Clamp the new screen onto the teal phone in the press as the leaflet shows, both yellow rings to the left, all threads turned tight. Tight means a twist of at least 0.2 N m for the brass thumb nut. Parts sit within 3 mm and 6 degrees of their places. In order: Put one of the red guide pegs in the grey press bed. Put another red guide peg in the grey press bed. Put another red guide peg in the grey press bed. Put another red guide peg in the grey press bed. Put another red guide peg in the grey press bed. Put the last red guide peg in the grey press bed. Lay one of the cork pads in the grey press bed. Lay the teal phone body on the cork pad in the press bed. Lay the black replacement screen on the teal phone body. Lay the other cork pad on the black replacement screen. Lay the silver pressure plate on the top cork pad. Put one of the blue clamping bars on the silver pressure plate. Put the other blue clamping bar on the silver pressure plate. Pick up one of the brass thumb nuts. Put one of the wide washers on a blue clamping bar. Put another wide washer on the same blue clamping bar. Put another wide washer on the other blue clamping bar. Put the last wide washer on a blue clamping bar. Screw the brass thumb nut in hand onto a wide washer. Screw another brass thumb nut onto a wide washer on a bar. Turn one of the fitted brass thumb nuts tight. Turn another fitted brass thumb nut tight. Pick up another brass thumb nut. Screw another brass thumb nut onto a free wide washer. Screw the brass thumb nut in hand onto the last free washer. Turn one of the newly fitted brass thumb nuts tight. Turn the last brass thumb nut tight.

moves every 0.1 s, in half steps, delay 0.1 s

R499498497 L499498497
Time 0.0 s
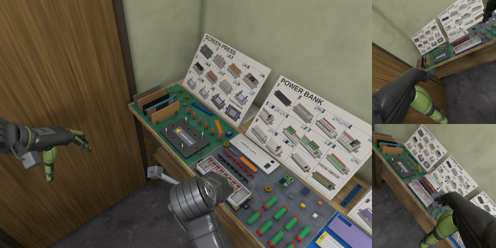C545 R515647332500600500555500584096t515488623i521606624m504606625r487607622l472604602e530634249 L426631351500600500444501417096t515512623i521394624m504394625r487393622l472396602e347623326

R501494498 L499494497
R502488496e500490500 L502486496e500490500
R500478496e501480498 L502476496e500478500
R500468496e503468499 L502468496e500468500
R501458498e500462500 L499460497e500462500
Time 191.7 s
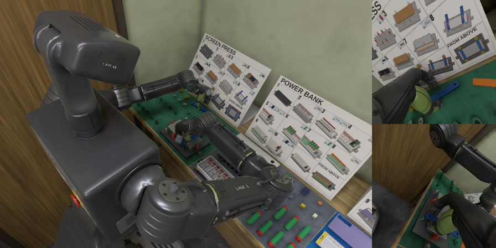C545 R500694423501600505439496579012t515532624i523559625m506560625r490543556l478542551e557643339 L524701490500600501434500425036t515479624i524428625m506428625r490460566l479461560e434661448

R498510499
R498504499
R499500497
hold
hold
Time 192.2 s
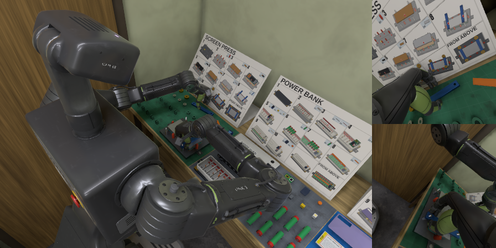C545 R500697423501600505439496579012t515532624i523559625m506560625r490543556l478542551e557645339 L524701489500600501434501425036t515479624i524428625m506428625r490460566l479461560e434661448

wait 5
R499498497499500502500t501513496i499493497m500494497 L501514498t500495500i500505500m500505500
Rt501500500i500499500m500499500 L501530498
Rt500498500i500502500m500502500 L500528496i500505500m500505500
R501492498501500498500t500496500i500504500m500504500 L499516497t500496500i500505500m500505500
R501472498501502498500t500491500i500512500m500511500r500499502l500499501 L499506497i500505500m500505500
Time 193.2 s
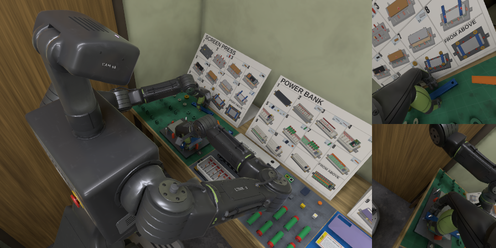C545 R500697423500600505439496579016t515530625i523560626m506561625r490543556l478542551e557645339 L524706490500600501434501425027t515474624i524432625m506433625r490460566l479461560e434663447

R506450497503504499500t500490500i500512500m500511500r500497503l501497503 Lt500496500i500505500m500505500
R530442491503518499500t500494500i500508500r500499505l500499504 Lt500496500i500506500m500505500
R557444483504534497500m500503500r500499503l500499503 Lt500495500i500506500m500506500
R577448478506544497500t500501500r500501505l501500506 Lt500495500i500506500m500506500
R587454476509550496500r500499505 Lt500499500i500506500m500501500
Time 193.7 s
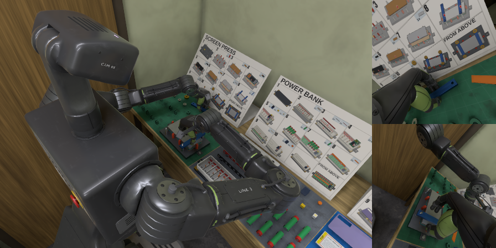C545 R507685421502600507450495587037t515520625i523572625m506572625r490541560l478540554e561640334 L524707490501600501434501425017t515472625i524440626m506440626r490460566l479461560e435663446

R589456477509552496500r500499505e520482445 Lt500494499i499502499m500502499
R587458476507554495500r500500502l500500501 L497498496t501490497i499503498m500503498r500500498l500500498
R585462477507552495500r500500501 L495478493500504500500t501485496i498504497m499505497r500500497l501500497
R577472480506546497500i501500500 L491454491500510500500t502487496i499505498
R548498487504530497500 L482444479500528500500t501487497i499507498m499507497r500500497l501499497
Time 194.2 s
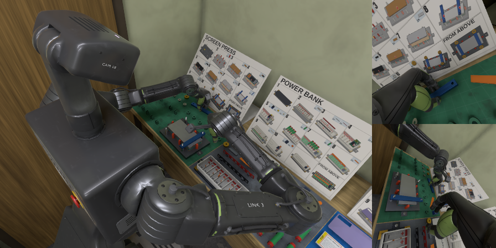C545 R531674415511599512496489599036t515521625i523572625m506572625r490541566l479539559e566636319 L524705489500600501433501426014t515470624i524441626m507441626r490460565l479461558e434662447

R520522492501514498500 L469446465500546500500r500500497
R504522497 L460462456500558500500i499508498l500500498
R500508500 L457474452498564499500r500500497l500500498e438480524
L457480452498566499500
L458480451500568500500i498506498r500500497l500499498
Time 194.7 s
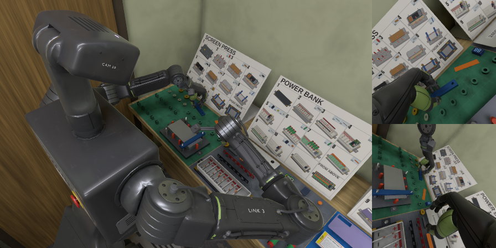C545 R539676414513598512511487599036t515521625i524572625m506572625r490540566l479539559e566638316 L516694480501600501408501460014t515470625i524442626m506442625r491460561l479460554e420659452

L457482448500568500500
L456482450497566501500
L458480451497566501500m500506498r499499499l500499499
L458480451500566500500
L458482451500566500500
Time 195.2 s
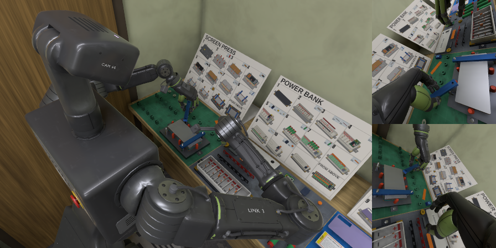C545 R538676414513598512510487599036t515521625i524572625m506572625r490540566l479539559e566638316 L505690467501600501402501522014t515470625i523442626m506442625r490460558l479459552e409654456

L458482451497566501500r500499499l500499499
L460486452497564501500
L464494456499558502500
L476512469499540502500r500498499
L488528484500518500500
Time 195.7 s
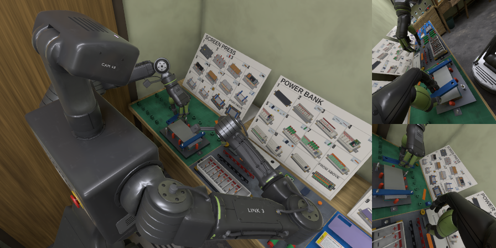C545 R538676414513598512510487599036t515521625i524572625m506572625r490540566l479539559e566638316 L494687454501600501431500573014t515470625i523442626m506442626r490458556l478458551e408651457

L497522494500506500500
L499506497
hold
hold
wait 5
L500500496500502496500
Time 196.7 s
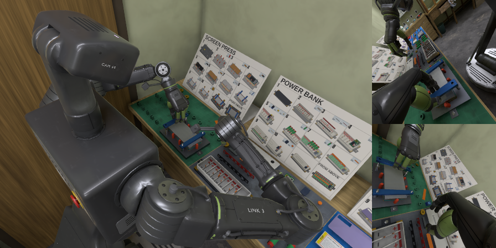C545 R538676414513598512510487599036t515521625i524572625m506572625r490540566l479539559e566638316 L492691453501600501438500578014t515470625i523442626m506442626r490457556l478458551e408653456

L500500491499502493500
L499502493498502495500
L499502497
L499506497
L499510497
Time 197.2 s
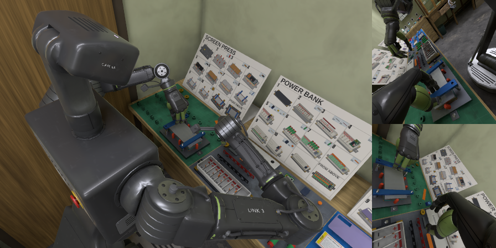C545 R538676414513598512510487599036t515521625i524572625m506572625r490540566l479539559e566638316 L493692452505600500439503579014t515470625i523442626m506442626r490457556l478458551e407654455

L499512497
L499514497
L499512497
L501510498
hold
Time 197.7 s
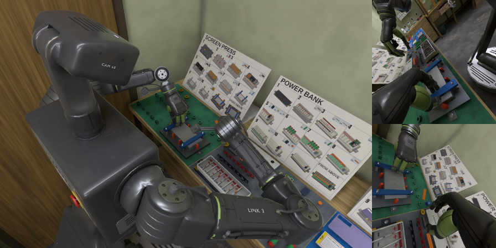C545 R538676414513598512510487599036t515521625i524572625m506572625r490540566l479539559e566638316 L493696452504600500439503579014t515470625i523442626m506442626r490457556l478458551e407655454

L499500497
hold
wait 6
R503500506497482501500t500505499i499498500m500499500 L498498499501500498500t500493498i500503499m500503499
R508502515495462502500t501518496i499491498m500492498r500500498l500500499 Lt501500500i500501500m500501500
R512504520495448502500t500505499i500497499m500498499r500499500l501500500 Lt500502500i500498500m500498500
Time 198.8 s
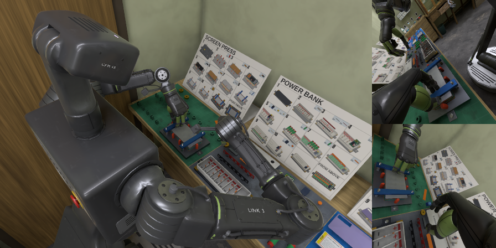C545 R539676415512599511505488599035t515522624i524572625m506572625r490540566l479539559e566637316 L493697452505600500439503579014t515471625i524442626m506442626r490457556l478458551e407655454

R515506524492440502500t502516496i499491498m500492498r500500498l500500499 L501494498t500504500i500496500m500496500
R517506527492436502500t500494502i500503501m500502501r500500501l500500501 L501474498t500509499i500487499m500487499r500501502l500501501
R516506529492434502500t501506499i500498500m500497500r500501499l500500499 L502454505499496502500t500510499i500487499m500487499r500503503l501502505
R514506530492434502500t499490503i501504502m500502502r500500501l500500501 L506460535499480502500t500504500r500501505l500502503
R512504529493432501500t499493501i501502501r500500501 L512478567499466502500m500497500r500501503l501502505
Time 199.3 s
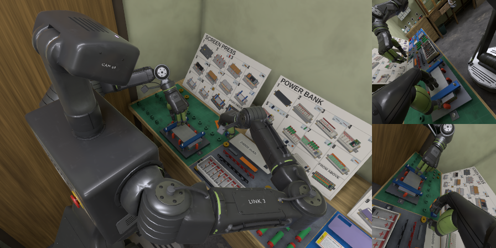C545 R543678422505600508452495588019t516533623i523566625m506567624r490540565l478539559e567631323 L493692452505600500438503578034t515479624i524431625m506431625r490458558l478459552e407654455

R512506529493432501500 L517496588499456502500t500498500r500499504l500501504
R513508527492434502500 L518508593501452503500r500500504l501501504
R512518524492442502500 L519514596501450503500i500501500
R510532519495454502500 L519512596501450503500r500500502
R507544508498472499500 L519512592501452503500r500500502l500500501
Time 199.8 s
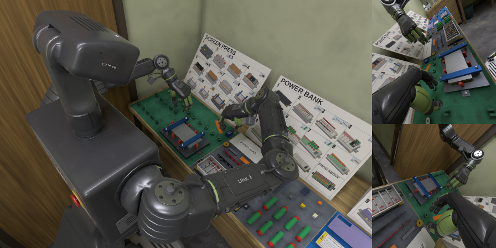C545 R546682430500600502411499545027t515526624i524568626m506568625r490540566l478539560e558632347 L498691476502600500412502548037t515479624i524427625m506428625r490459564l479461559e410651457

R503548499 L519510585502456501500r500501501
R501552494 L515508565502466501500r500501501
R501550494 L511504547502474501500
R500546496500500500500 L506502523502486501500
R498538499
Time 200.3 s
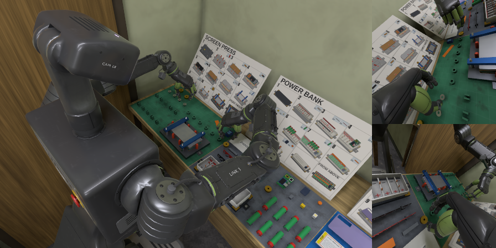C545 R547695431500600501406499534027t515526624i524568626m506568625r490540566l478539560e551637355 L502694497501600500401501513036t515479624i524428625m506428625r490460566l479461560e418650458

R499522497 L499498497
hold
R500498496
hold
hold
